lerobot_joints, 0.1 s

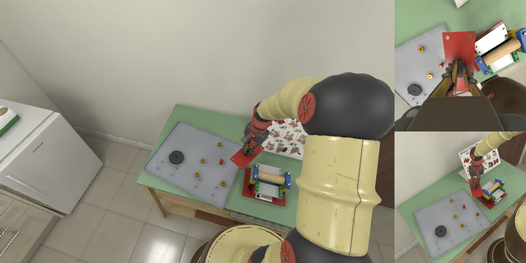R joints 12 4 37 100 0 39 39, 512 -97 210, 0 0 -100, -78 -63 0, 13. Torso joints 349. Base. Camera 53 186 974, 61 -4 -79, -6 -100 0
{"j1.pos": 11.6, "j2.pos": 3.7, "j3.pos": 37.5, "j4.pos": 99.6, "j5.pos": 0.3, "j6.pos": 38.9, "j7.pos": 39.0, "grip.pos": 10, "t1.pos": 349.4, "forward.pos": 0.0, "left.pos": 0.0, "turn_left.pos": 0.0}

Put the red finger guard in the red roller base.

{"j1.pos": 14.3, "j2.pos": 2.1, "j3.pos": 37.7, "j4.pos": 101.4, "j5.pos": 0.2, "j6.pos": 39.1, "j7.pos": 47.0, "grip.pos": 0, "t1.pos": 349.4, "forward.pos": 0.0, "left.pos": 0.0, "turn_left.pos": 0.0}
